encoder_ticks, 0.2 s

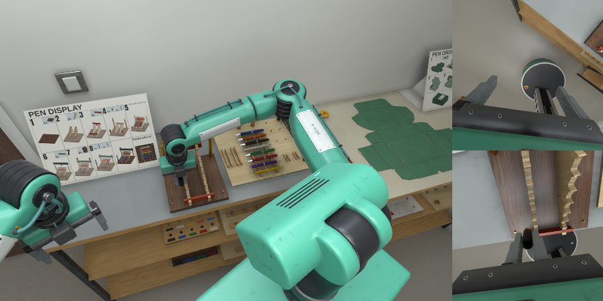R joints 99 24 -102 100 97 -81 97, 559 -46 120, 0 0 -100, -37 -93 0, 18. L joints 121 62 -91 122 -63 104 -116, 426 283 331, 0 0 -100, 0 -100 0, 110. Torso joints 595. Camera 45 201 915, 50 -44 -75, -63 -78 4
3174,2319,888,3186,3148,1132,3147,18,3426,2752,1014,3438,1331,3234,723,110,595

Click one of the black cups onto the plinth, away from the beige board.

3146,2264,885,3164,3124,1149,3184,0,3427,2751,1014,3438,1331,3234,724,110,595
